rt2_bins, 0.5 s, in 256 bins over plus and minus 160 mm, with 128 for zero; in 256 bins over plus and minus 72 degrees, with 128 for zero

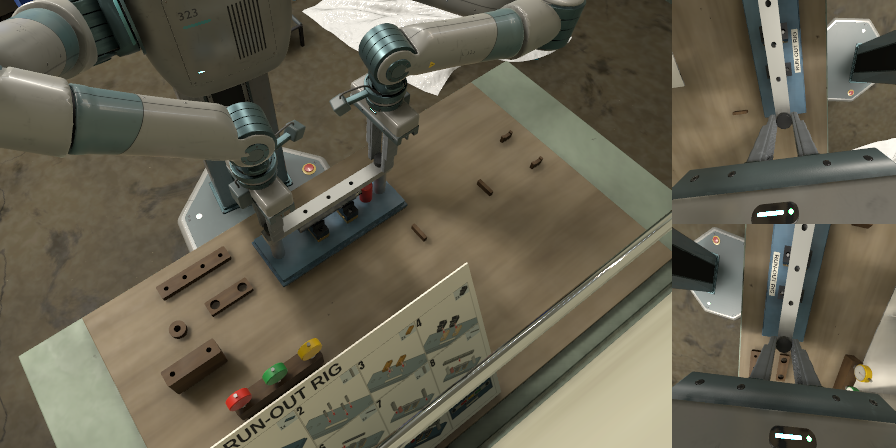R 464 -75 138, -1 0 -100, 99 17 -1, 27. L 425 172 138, 0 0 -100, -98 -17 0, 27. Base. Camera 959 -162 977, -46 20 -87, 45 89 -4

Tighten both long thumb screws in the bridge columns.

0 128 128 127 128 128 139 176 128 128 128 129 128 139 176 128 128 128
